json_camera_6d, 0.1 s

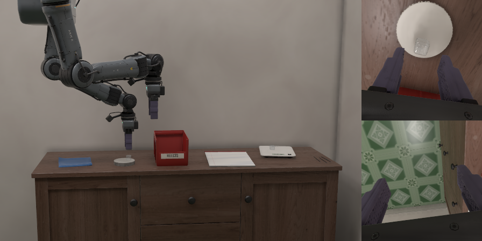R -112 -26 2029, 0 99 16, -13 -16 98, 94. L -243 116 2322, 0 99 16, -17 -16 97, 48. Base. Camera 1380, 0 -99 -16
{"right": {"position": [-0.112, -0.026, 2.029], "rotation": [-0.992, 0.019, -0.125, -0.127, -0.161, 0.979], "gripper": 0.094}, "left": {"position": [-0.243, 0.116, 2.322], "rotation": [-0.985, 0.027, -0.168, -0.170, -0.158, 0.973], "gripper": 0.048}, "base": [0.000, 0.000, 0.000]}

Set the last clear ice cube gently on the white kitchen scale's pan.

{"right": {"position": [-0.112, -0.026, 2.029], "rotation": [-0.992, 0.019, -0.125, -0.127, -0.162, 0.979], "gripper": 0.094}, "left": {"position": [-0.244, 0.136, 2.326], "rotation": [-0.987, 0.032, -0.160, -0.163, -0.163, 0.973], "gripper": 0.048}, "base": [0.000, 0.000, 0.000]}
